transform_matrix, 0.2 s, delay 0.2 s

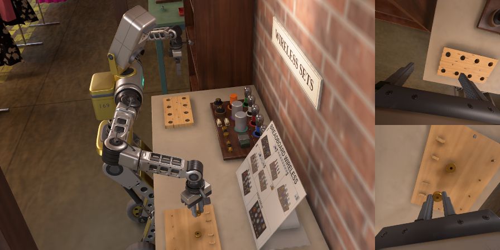R 287 -582 62, 0 0 -100, -83 -56 0, 22. L 290 370 192, 0 0 -100, 0 -100 0, 110. Base. Camera 241 -1636 1216, 3 82 -58, 99 -9 -7
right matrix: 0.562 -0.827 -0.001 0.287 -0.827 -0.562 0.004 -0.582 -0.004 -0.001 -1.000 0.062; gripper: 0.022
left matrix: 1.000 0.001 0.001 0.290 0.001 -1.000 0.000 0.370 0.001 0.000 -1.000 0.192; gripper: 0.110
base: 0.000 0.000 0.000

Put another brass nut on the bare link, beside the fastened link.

right matrix: 0.774 -0.633 -0.002 0.325 -0.633 -0.774 0.002 -0.500 -0.003 0.000 -1.000 0.075; gripper: 0.012
left matrix: 1.000 0.001 0.001 0.290 0.001 -1.000 -0.001 0.370 0.001 0.001 -1.000 0.192
